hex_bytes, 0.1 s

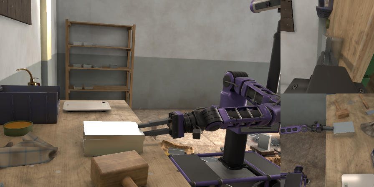R 20 265 757, -96 13 -23, 12 99 5, 18. Camera 317, 1 19 98, 100 -6 0

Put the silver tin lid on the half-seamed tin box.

7F17FD8087C18387F0D2A
